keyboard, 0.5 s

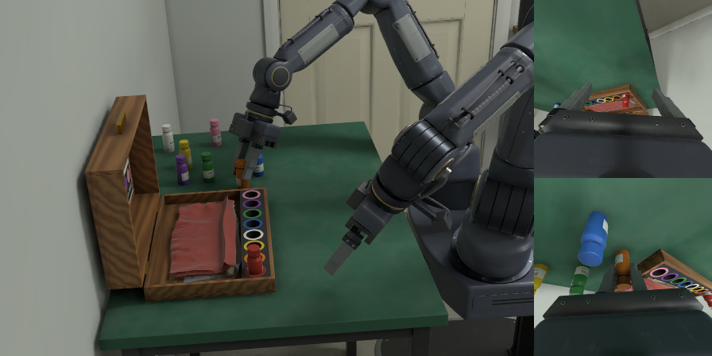R -94 691 1379, -35 88 -32, 67 0 -74, 25. L 95 624 957, -46 85 25, -48 0 -87, 110. Base. Camera 734, -3 46 89, 100 6 0

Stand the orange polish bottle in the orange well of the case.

R> d2 r48 s7 q1 x3
